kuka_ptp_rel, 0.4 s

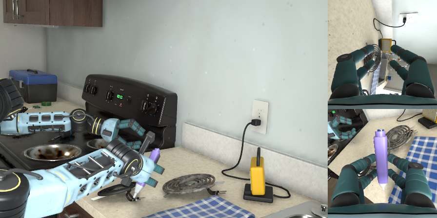R joints 74 8 -83 80 98 -29 83, 491 228 134, 11 90 -42, 91 -26 -32, 16, tips 19 -17 130, 19 16 130, -19 17 131, -19 -16 130. L joints -58 36 59 116 -69 23 -53, 392 572 128, 97 7 -23, 23 -4 97, 31, tips 19 24 131, 19 -24 131, -19 -24 131, -19 24 131. Torso joints 729. Camera 688 -821 514, -15 97 -19, 99 16 4

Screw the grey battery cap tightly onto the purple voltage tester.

R: PTP_REL {A1 -0.03, A2 0.00, A3 0.01, A4 -0.02, A5 0.02, A6 -0.01, A7 -0.05}
R: GRIP(1.5)
L: PTP_REL {A1 -0.28, A2 -0.02, A3 2.60, A4 0.30, A5 -28.21, A6 4.80, A7 39.40}
L: GRIP(31.9)
